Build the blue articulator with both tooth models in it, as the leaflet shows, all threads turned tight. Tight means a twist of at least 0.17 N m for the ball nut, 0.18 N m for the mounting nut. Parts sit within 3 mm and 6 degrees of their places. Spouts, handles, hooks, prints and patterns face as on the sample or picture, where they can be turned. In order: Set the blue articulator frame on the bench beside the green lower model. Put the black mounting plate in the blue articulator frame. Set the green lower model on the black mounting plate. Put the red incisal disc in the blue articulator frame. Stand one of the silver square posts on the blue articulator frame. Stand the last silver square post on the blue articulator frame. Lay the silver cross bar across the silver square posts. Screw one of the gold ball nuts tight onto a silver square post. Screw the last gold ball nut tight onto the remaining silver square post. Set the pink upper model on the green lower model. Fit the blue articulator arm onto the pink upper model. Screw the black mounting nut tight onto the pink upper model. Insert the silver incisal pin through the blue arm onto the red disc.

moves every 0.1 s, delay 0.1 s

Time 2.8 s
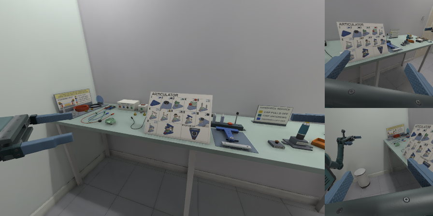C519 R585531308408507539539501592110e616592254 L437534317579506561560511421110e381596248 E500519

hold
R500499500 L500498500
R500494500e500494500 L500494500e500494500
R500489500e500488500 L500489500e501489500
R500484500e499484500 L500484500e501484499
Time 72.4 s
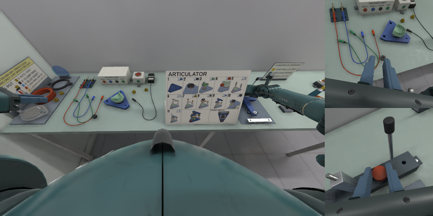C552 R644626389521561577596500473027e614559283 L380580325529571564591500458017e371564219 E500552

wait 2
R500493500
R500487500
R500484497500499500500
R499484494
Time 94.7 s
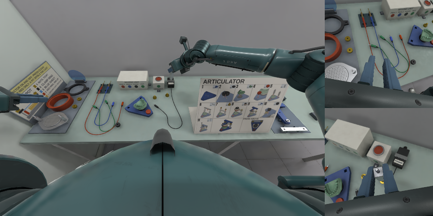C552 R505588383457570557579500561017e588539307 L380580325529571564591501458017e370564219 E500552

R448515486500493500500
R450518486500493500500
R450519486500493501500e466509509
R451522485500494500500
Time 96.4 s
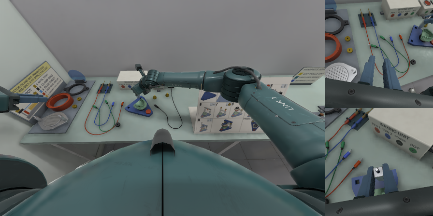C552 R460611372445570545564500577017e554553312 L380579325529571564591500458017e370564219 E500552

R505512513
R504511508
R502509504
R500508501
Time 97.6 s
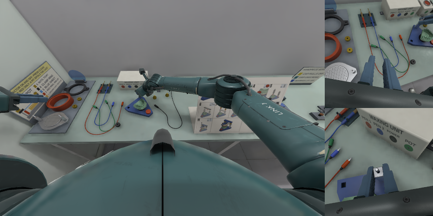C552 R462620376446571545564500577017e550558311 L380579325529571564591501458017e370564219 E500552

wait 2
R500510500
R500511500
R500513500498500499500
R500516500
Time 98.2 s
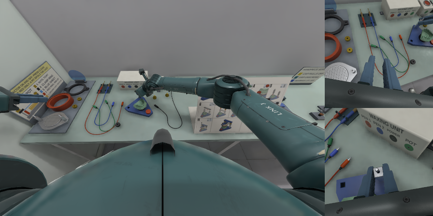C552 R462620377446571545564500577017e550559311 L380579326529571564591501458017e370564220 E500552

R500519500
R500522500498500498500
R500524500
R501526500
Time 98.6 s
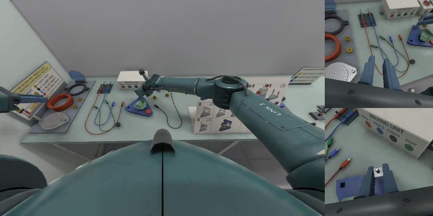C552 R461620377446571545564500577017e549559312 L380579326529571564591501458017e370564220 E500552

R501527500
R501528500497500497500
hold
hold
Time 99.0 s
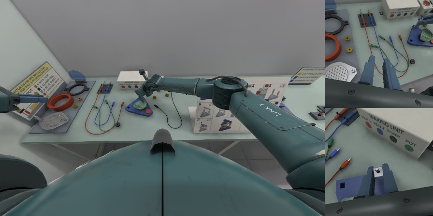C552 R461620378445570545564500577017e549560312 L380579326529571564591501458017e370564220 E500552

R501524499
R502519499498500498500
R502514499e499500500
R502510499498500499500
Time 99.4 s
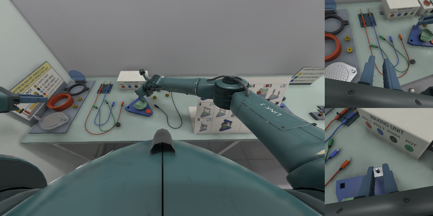C552 R462620377445570546563500577017e550558312 L380579326529571564591501458017e370564220 E500552

R502505499
R502501499499500499500
R502500498
R502500498499500499513
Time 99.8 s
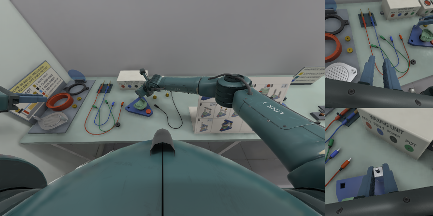C552 R462620376444569546564500577017e552558311 L381579325529571564591500458017e370563219 E500552

hold
hold
hold
hold
hold
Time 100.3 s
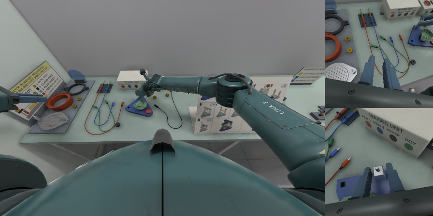C552 R462620376445570545564500577030e552557311 L380579325529571564591500458017e370563219 E500552

hold
hold
R499501501
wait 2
R500501499
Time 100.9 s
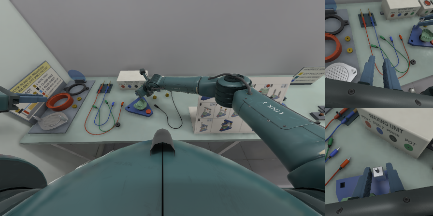C552 R462620376445570545564500577030e551558311 L380579325529571564591500458017e370564219 E500552

hold
R500500500
R500496500
R500490500
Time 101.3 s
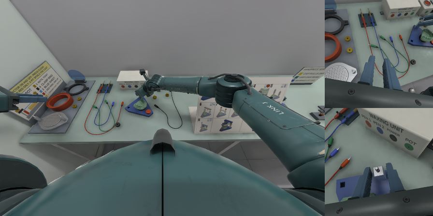C552 R462619376445570545563500577030e551557311 L380579325529571564591500458017e370564219 E500552

R501483501
R502476503
R507471507500497500500
R515469511500494500500
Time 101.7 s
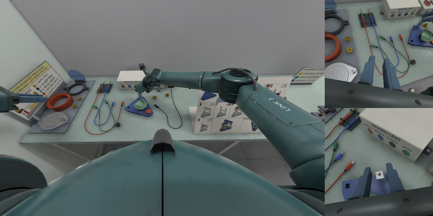C552 R463610377444570544562500578030e554552313 L380579325529571564591500458017e370564219 E500552

R526468515500492500500
R536469516500491500504
R543473514500490500500
R547478511500490500500
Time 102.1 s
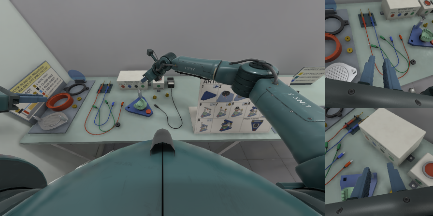C552 R475598383440570538554500584034e562549313 L380579325529571564591500458017e370564219 E500552

R550483508500490500500
R552487505501490500500
R553491502501490500500
R555493499500489500500
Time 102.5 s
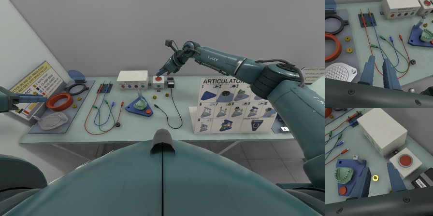C552 R501590386434570528539500592034e580549309 L380579325529571564591500458017e370564219 E500552

R554497497500489500500
R555500495500490500500
R551502493500491500500
R548504492500491500500
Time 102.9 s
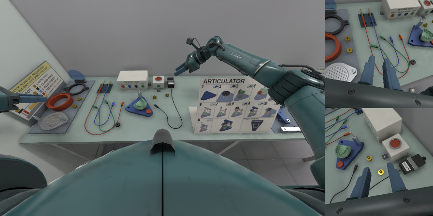C552 R524590383431570518525500597034e591551304 L380579325529571564591500458017e370564219 E500552

R536505493500493500500
R524504496500495499500
R511502498
hold
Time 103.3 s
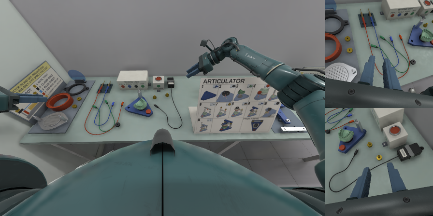C552 R535591381430570513517499598034e595551302 L380579325529571564591500458017e370564219 E500552

hold
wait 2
B501498500
B501494500
B501490500
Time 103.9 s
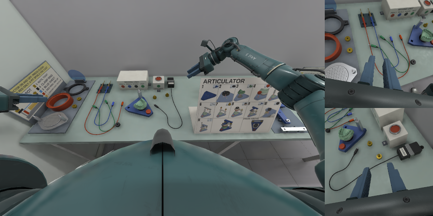C552 R535591381430571513517499598034e595551302 L381579325529571564591500458017e371564219 E500552

B501486500
B501483500
B501480500
B501478500
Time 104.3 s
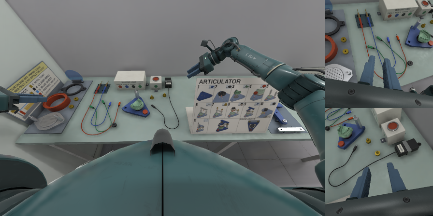C552 R535591381430571513517499598034e596551302 L381579325529571564591500458017e372564219 E500552

B502475500
B502472500
B502470500
B502468500
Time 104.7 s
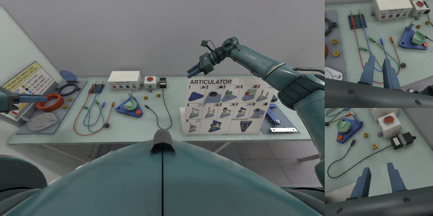C552 R535591381430571513517499598034e596551302 L381579325529571564591500458017e372564219 E500552

B503466500
B503465500
B503463500
B502462500
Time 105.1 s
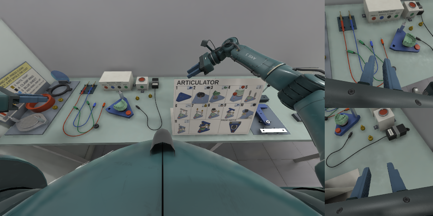C552 R535591381430571513517499598034e597551302 L381579325529571564591500458017e373564219 E500552

B502462500
B503462500
B503461500
B503461500
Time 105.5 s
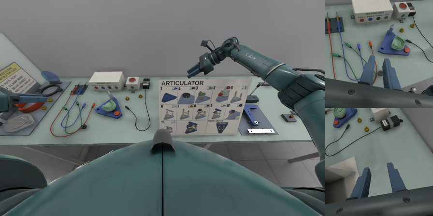C552 R535591381430571513517499598034e597551302 L381579325529571564591500458017e373564219 E500552

B503461500
B503462500
B503463500
B502464500
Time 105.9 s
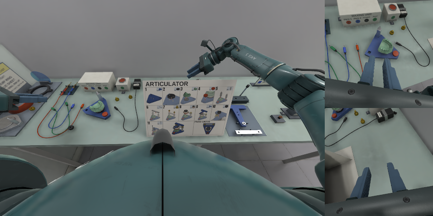C552 R535591381430571513517499598034e597551302 L380579325529571564591500458017e373564219 E500552

B502467500
B502468500
B502470500
B502472499
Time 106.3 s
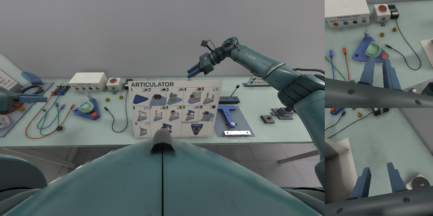C552 R535591381430571513517499598034e596551302 L380579325529571564591500458017e372564219 E500552

B502475499
B502478500
B502481501
B501484500
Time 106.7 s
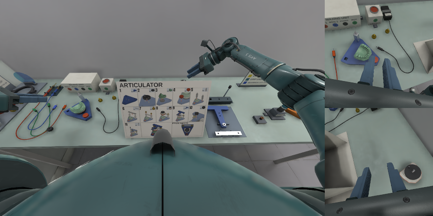C552 R535591381430571513517499598034e595551302 L380579325529571564591501458017e371564219 E500552

B501486500
B500490500
B500493500
hold
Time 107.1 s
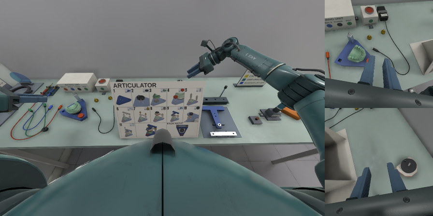C552 R535591381430570513517499598034e595551302 L380579325529571564591501458017e370564219 E500552

hold
hold
hold
hold
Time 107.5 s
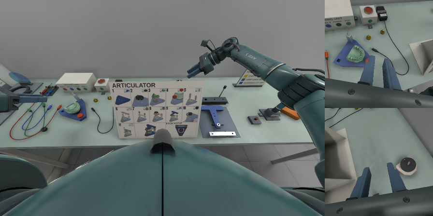C552 R535591381430571513517499598034e595551302 L380579325529571564591500458017e370564219 E500552

R506501498500499500500
R513502496
R522505493500497500500
R530509490500495500500
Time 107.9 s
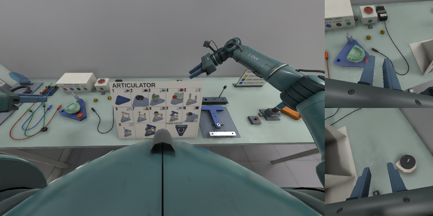C552 R541592379430571511515499599034e597552300 L380579325529571564591500458017e370564219 E500552

R536513486500494500500
R537516483500493500500
R533518481499492500500
R527518482499493500500
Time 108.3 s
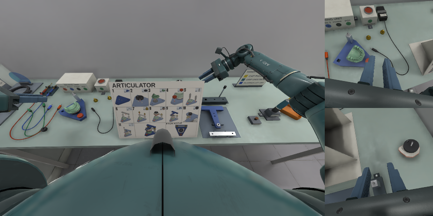C552 R556599372429571504505500600034e602554296 L380579325529571564591500458017e370564219 E500552

R518514486500495500500
R511509491500497500500
R505505495
hold
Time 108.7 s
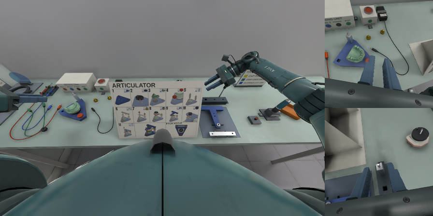C552 R561603368429571500500500600034e605556293 L380579325529571564591500458017e370564219 E500552

hold
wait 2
R497503500
R493507500
R489513499500499500500
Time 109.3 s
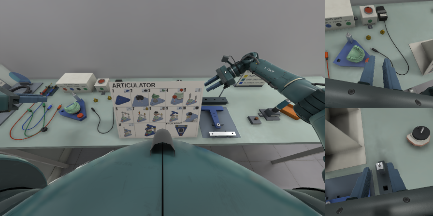C552 R560605368429571500500500600034e604557293 L380579325529571564591500458017e370564219 E500552

R486517499
R487519499
R489519499
R495516500
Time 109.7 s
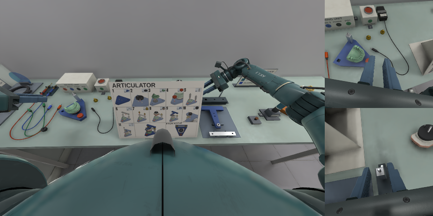C552 R555613367429571499499500600034e602560294 L380579325529571564591500458017e370564219 E500552

R498513500
R499509501
R500506500
R500503500
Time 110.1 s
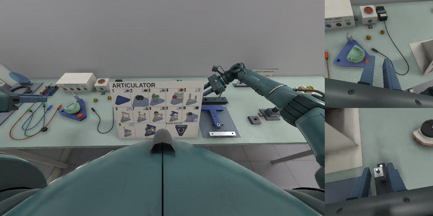C552 R554617367429571499499500600034e600562295 L380579325529571564591500458017e370564219 E500552

hold
R500500500
R500500500500500500474
hold
hold
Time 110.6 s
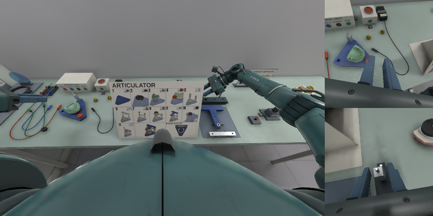C552 R554617367429571499499500600025e600562295 L380579325529571564591500458017e370564219 E500552

hold
hold
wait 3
R500492500
R500485500
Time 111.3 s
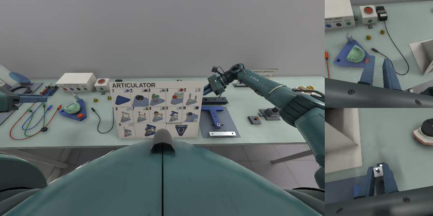C552 R554617367429571499499500600017e600562295 L380579325529571564591500458017e370564219 E500552

R499484501
R497485502500501500500
R491478505500503500500
R486469508500505500500
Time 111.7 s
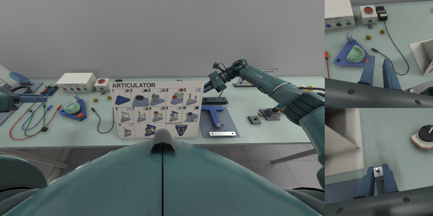C552 R553610368429571500500500600017e602559294 L380579325529571564591500458017e370564219 E500552

R479463510500506500500
R474462509500506500500
R470464508500506500500
R471468507500506500500
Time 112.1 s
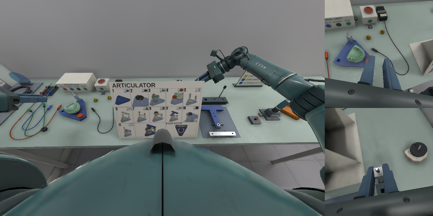C552 R543594372430571507509500600017e602553297 L380579325529571564591500458017e370564219 E500552

R477478504500505501500e497488506
R484487502
R493494501
hold
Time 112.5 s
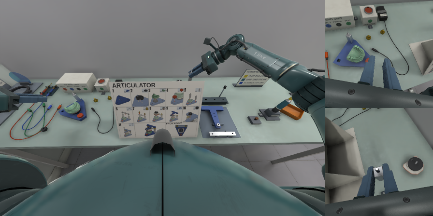C552 R534586374430570510514500599017e601550298 L380579325529571564591500458017e370564219 E500552

hold
hold
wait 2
R501500500500501499500
hold
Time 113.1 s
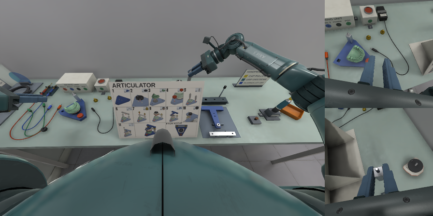C552 R534586374430571511515500599017e601549298 L380579325529571564591500458017e370564219 E500552

hold
hold
B500501500
B500503500
B500507500
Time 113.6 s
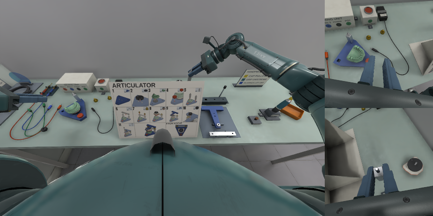C552 R535586374430571511515500599017e601549298 L380579325529571564591501458017e370564219 E500552

B500510500
B500514500
B499517500
B499520500
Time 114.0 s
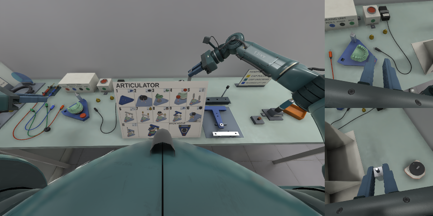C552 R534586374430571511515500599017e601549298 L380579325529571564591501458017e370564219 E500552

B499523500
B500526499
B500528499
B499531500
